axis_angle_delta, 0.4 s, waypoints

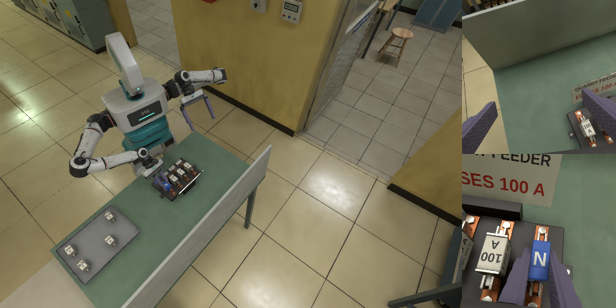R 458 -109 49, 58 13 -81, 21 -98 0, 23. L 433 201 372, 61 0 -79, 0 -100 0, 128. Base. Camera 1267 -316 1358, -46 40 -79, 64 77 2

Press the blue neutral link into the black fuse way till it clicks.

right position: 0.0 -0.1 -0.8; rotation: -0.21 0.98 0.03 0.2; gripper: 0.0
left position: 0.0 0.0 0.0
base: 0.0 0.0 0.0
